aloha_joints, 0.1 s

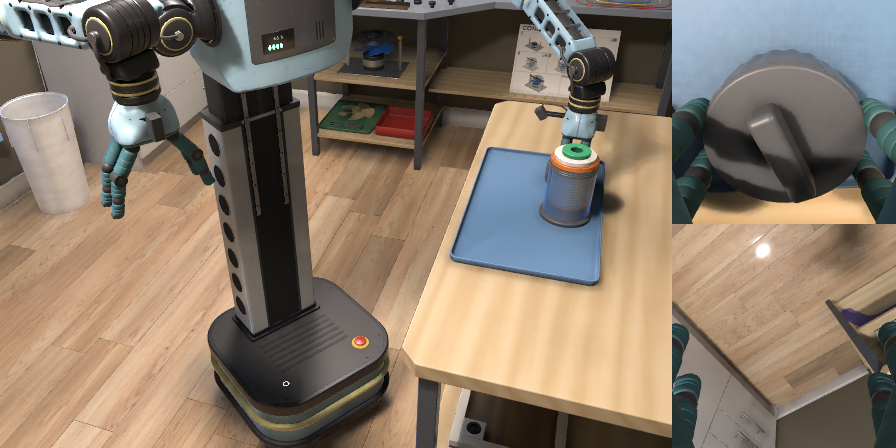R joints -9 109 18 105 110 -92 -70, 408 -413 291, 0 0 -100, 0 100 0, 112, tips 19 -66 131, 19 66 131, -19 66 131, -19 -66 131. L joints 90 67 -116 81 -85 65 134, 478 441 39, 0 0 -100, -51 86 0, 86, tips 19 51 131, 19 -50 131, -19 -50 132, -19 51 132. Torso joints 711. Base. Camera 1186 -647 752, -68 46 -57, 58 81 -4
[1.578, 1.168, -2.023, 1.417, -1.492, 1.129, 2.341, 0.77, 0.019, 0.051, 0.131, 0.019, -0.050, 0.131, -0.019, -0.050, 0.132, -0.019, 0.051, 0.132, -0.164, 1.895, 0.312, 1.839, 1.916, -1.614, -1.219, 1.00, 0.019, -0.066, 0.131, 0.019, 0.066, 0.131, -0.019, 0.066, 0.131, -0.019, -0.066, 0.131, 0.711, 0.000, 0.000, 0.000]

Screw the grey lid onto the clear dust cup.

[1.585, 1.172, -2.022, 1.422, -1.493, 1.139, 2.342, 0.63, 0.019, 0.022, 0.130, 0.019, -0.005, 0.125, -0.019, -0.005, 0.125, -0.019, 0.006, 0.125, -0.164, 1.896, 0.312, 1.839, 1.917, -1.614, -1.219, 1.00, 0.019, -0.066, 0.131, 0.019, 0.066, 0.131, -0.019, 0.066, 0.131, -0.019, -0.066, 0.131, 0.711, 0.000, 0.000, 0.000]
